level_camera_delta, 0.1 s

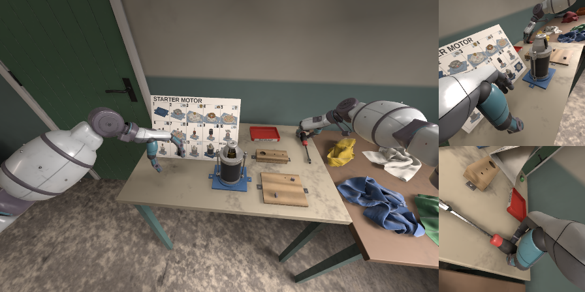R 478 584 704, 11 94 32, -95 1 32, 14, tips 17 35 152, 23 82 155, 9 56 79. L -197 484 433, 23 95 -20, -66 0 -75, 84, tips 22 -6 153, 33 -110 155, 9 -110 154. Base. Camera 610, 0 69 73, 100 0 0

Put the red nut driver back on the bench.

R500501501500500500486t501507499i501492499m500500500 L502500501499499499501t500500500i500499500m500500500 B500500500
